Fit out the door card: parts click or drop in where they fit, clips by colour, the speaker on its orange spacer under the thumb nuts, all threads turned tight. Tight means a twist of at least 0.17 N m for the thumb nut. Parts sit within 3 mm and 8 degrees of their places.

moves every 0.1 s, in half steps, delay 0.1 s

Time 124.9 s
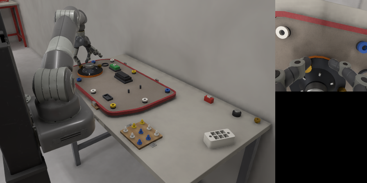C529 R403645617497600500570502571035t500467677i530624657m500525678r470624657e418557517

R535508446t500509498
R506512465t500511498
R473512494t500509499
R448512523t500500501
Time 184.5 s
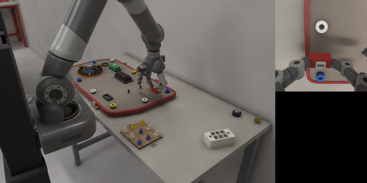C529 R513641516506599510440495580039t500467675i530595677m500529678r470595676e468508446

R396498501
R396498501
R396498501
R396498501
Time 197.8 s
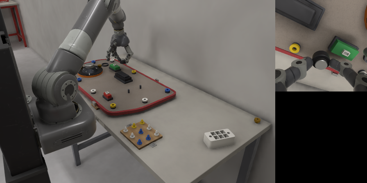C529 R468636604506598517412497548033t500471676i530594676m500527678r470594676e461535497

R418500568500492500500
R419506569502492501500
R419512569502492501500
R426520561503494499500
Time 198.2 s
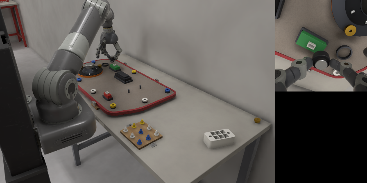C529 R450637619505598517410497542033t500471676i530594676m500527678r470594676e450547509

R439532550503496499500
R460536535
R477536519502498501500
R491526508
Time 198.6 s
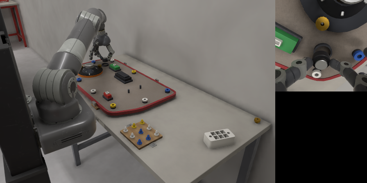C529 R438644629505598517408497540033t500471676i530594676m500527678r470594676e439563518

hold
R502500501
hold
hold
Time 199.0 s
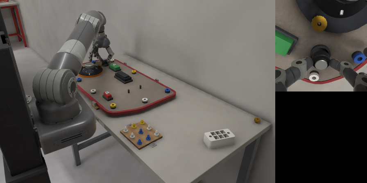C529 R437646630504598518408497540033t500471676i530594676m500527678r470594676e438565519

hold
hold
R499498497498500499500
hold
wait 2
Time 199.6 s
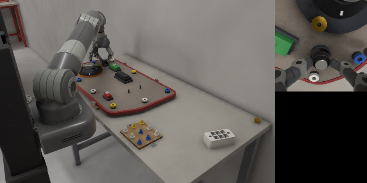C529 R437646630505598517408497540033t500471676i530594676m500527678r470594676e438566520

R503504499502500501500t500521493i500503499m500468487r500502499
R503508499501500503500t500528489m500458480
R501510498i500501500m500458479r500501500
R499514497t500528489m500457479
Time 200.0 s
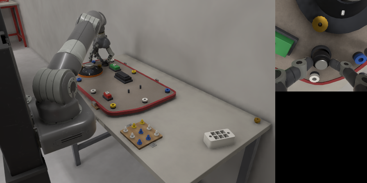C529 R437647630504598518408496540032t500471676i530596675m500527678r470595675e439566519

R498516499r500499501
R500516500i500499501
R500518500
R501516498
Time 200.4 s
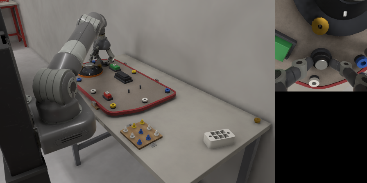C529 R437651629503598518408496540032t500472676i530596676m500527678r470595676e439567520

R501522498
R500526500
R500528500
R501524498
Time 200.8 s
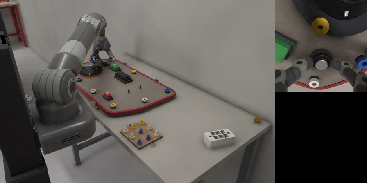C529 R437651630503598519408496540032t500472675i530595676m500527678r470595676e439567520

R501508498
R499494497
R499492497
R501492498
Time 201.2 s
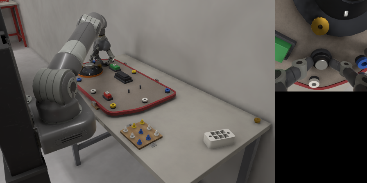C529 R437651629503598518408496540032t500472675i530595676m500527678r470595676e439566520

hold
hold
R501494498t500515495m500477492
R501496498t500501500m500499500
Rt500498500m500501500
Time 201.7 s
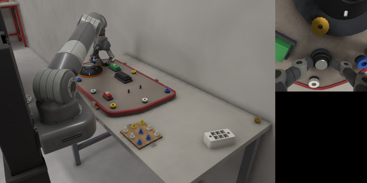C529 R437651630503598518408496540032t500471676i530595676m500527678r470595676e439567520

R501494498t500497500m500502500
R498490499t500496500m500502500
R498482499t500493500i500508496m500507500r500508496
R500474500i500517491r500519490
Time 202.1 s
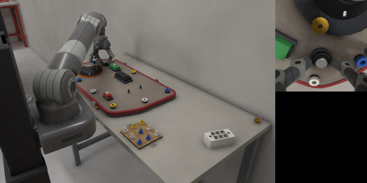C529 R437649629503598518408496540039t500468676i530595676m500530678r470595676e439566520

R501470498t500495500i500523486r500520488
R501474498i500519487r500516489
R500480500i500512490r500511492
Rr500509492
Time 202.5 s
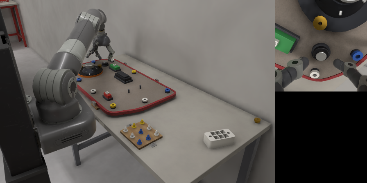C529 R437643629503598518408496540050t500462676i530619662m500536679r470616664e439564519

Ri500505496r500506495
Ri500505496r500504497
Ri500508493
R504498498t500501500i500504496m500499500
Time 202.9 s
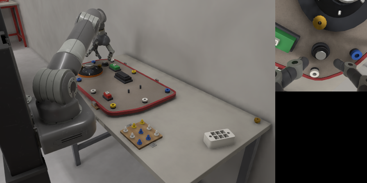C529 R437643629503598518408496540051t500462676i530622660m500536679r470624657e438564519

R512492491
R523486483e529470482
R541484468502502501500
R557488456502504501500
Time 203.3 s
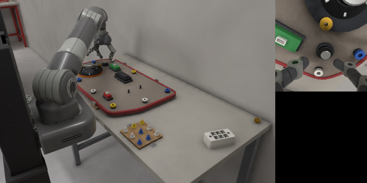C529 R441641627504598518408496540049t500463676i530624657m500536679r470625657e441560517

R573492445503504499500
R582496436501504498500
R588496435500504500500
R586498434502504501500
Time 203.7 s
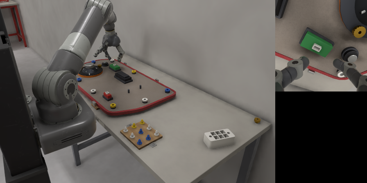C529 R458639614505598520410496543049t500463676i530624657m500535679r470625657e454545507

R586500434500504500500
R586498434501504498500
R588500435501504498500
R586500434500506500500
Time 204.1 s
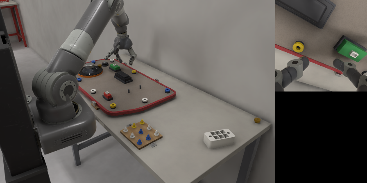C529 R477639599506597521411496545049t500463676i530624657m500535679r470625657e465535495

R586500434500506500500
R586500434501504498500
R585500431501504498500
R584498433501504498500e537486447
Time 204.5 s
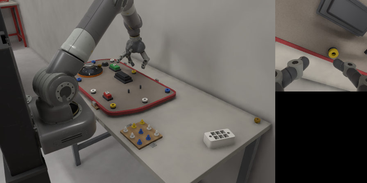C529 R497639584508597522413496548049t500463676i530624657m500535679r470625657e473529483

R584500433503504499500e537488447
R584500433503504499500e530488451
R582500432500504500500
R584500433500504500500
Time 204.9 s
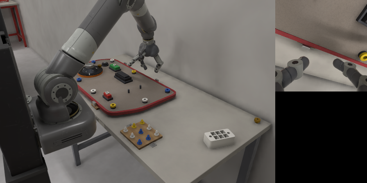C529 R515639569509597524414496551049t500463676i530624657m500535679r470625657e480526471

R585500431501506498500
R584500428501506498500
R582498429501504498500
R583500430501504498500
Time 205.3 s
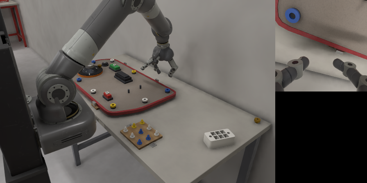C529 R534639553511596524416496554049t500463676i530624657m500535679r470624657e486525461

R583500430503504499500
R582500429503504499500
R580500428501506498500
R580500428501506498500
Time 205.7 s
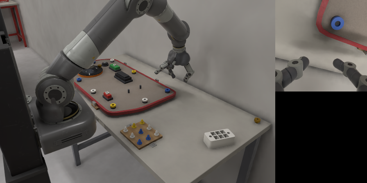C529 R553639537512596526418496556049t500463676i530624657m500535679r470624657e492526450

R582500429501504498500
R581500426501504498500
R580500428502506497500
R580500428
